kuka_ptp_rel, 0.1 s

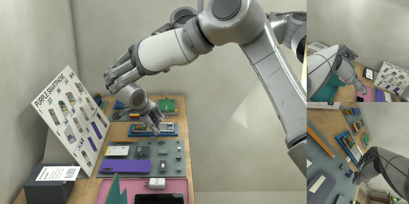R joints 89 39 -114 68 -80 99 -56, 573 -260 49, -46 2 -89, -6 -100 1, 4, tips 17 36 122, 19 66 124, 6 47 80, -10 43 71. L joints 43 64 -4 131 65 -84 104, 612 265 441, 33 -71 -62, -89 -45 5, 104, tips 9 10 133, 25 -112 135, 7 -113 135, -11 -113 131. Torso joints 721. Base. Camera 580 985 653, 1 -93 -36, -100 1 -4

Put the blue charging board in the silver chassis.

R: PTP_REL {A1 -1.18, A2 -0.69, A3 0.36, A4 -2.87, A5 2.31, A6 1.78, A7 0.50}
R: GRIP(3.9)
